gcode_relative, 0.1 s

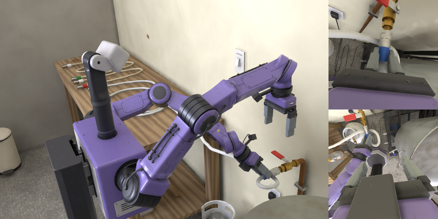R 579 -256 373, 0 0 -100, 0 -100 0, 94. L 610 -167 96, 57 -36 -74, 0 -90 44, 25. Camera -175 -1050 1008, 35 82 -46, 90 -43 -9

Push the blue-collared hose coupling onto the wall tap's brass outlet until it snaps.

T1 G91 G1 X-4.8 Y1.6 Z2.8 A-0.1 B-0.2 C0.0 S94.0
T2 G91 G1 X3.5 Y-0.8 Z-1.0 A0.0 B0.0 C0.0 S0.0
